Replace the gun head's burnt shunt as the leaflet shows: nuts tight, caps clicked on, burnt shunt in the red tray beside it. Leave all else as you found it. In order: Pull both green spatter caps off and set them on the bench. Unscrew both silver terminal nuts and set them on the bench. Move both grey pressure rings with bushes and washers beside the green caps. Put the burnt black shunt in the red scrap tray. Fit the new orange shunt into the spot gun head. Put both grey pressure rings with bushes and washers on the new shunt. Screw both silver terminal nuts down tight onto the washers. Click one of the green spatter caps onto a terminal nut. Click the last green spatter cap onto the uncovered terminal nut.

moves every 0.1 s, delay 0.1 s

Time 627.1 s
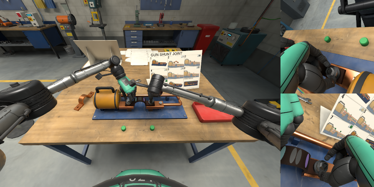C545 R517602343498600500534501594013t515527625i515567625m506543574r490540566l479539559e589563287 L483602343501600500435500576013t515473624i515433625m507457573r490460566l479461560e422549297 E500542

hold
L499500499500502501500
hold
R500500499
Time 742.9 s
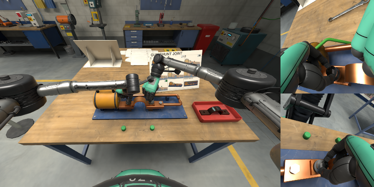C545 R517602343500600500448500414005t515533624i515562626m506544575r490540566l478539560e573542300 L483601343499600500551501414005t515467625i515438625m506456574r490459566l479460559e415544295 E500542

R501500500500552500500t502516495i503480493m500500497 L500500499499552499500m500500497r500500497l500500497
R502499500500560500500i503482493m500500497r500500497l501500497e557494474 L500500499500561499500t501484495i503518494m500500497r500500497e457488472
R501499500501561501500m500500497r500500497l501501497 L500500498500561499500m500500497l501499498
R501499500501555501500m500500497 L499499498500554498500t501485495m500500497r500500497l501499498e477485482
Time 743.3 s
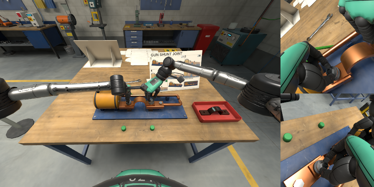C545 R517602343501600500408501461004t515533624i516560626m506544571r490540563l479539557e591542293 L483602344499600500490500401003t515466624i515439625m506456571r490460562l479460556e401541287 E500542

R501499500501548501500m500500497r500500497l500500498e529481481 L499500498500547498500
R501499500500543501500m500500497r500501497l500500498 L499500499500543499500m500500497r500500497l500500498
R501499500501540501500 L499499500500540499500
R501500500501538501500m500500497r500501498l500501498 L499499500500538499500m500500497r499499497l500500498
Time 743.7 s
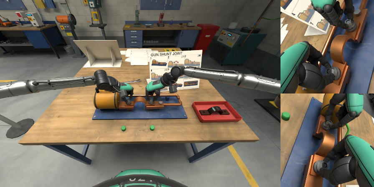C545 R517602342501600499404501529004t515533624i516560626m506544567r490540559l479539554e603535285 L483602343499600500428500430003t515465624i515438626m507456567r491460559l479459554e395536282 E500542

R501500499500538500500e506497495 L499499500500538499500
R501500499500541499500e502512498 L500499500500542500500m500500497l500499499e514524509
R500500500500546499500m500501498r499501499l500501499 L500500500499546500500
R500500500500551500500 L500500500499550500500i503519493m500499498r500498499l500499499
